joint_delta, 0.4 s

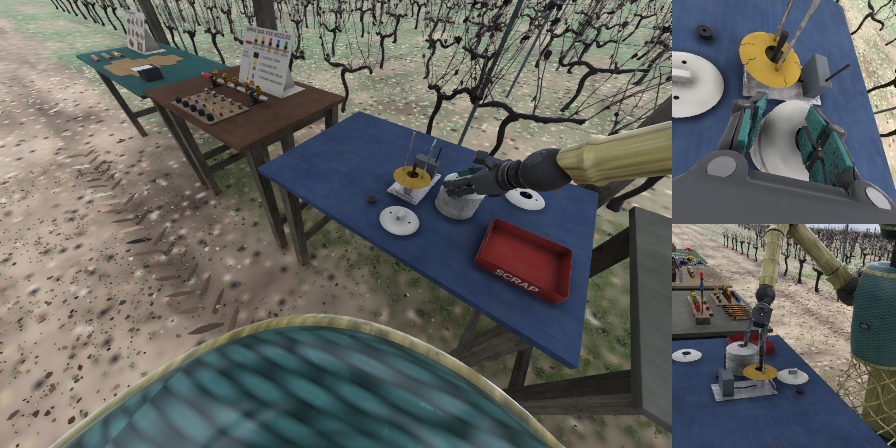R joints 143 27 22 120 -1 4 111, 756 -95 125, 53 50 -69, 81 -53 23, 52. Torso joints 513. Base. Camera 121 30 558, 60 26 -76, 40 -92 0

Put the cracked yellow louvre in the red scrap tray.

R520486508501515483504497 B500500500
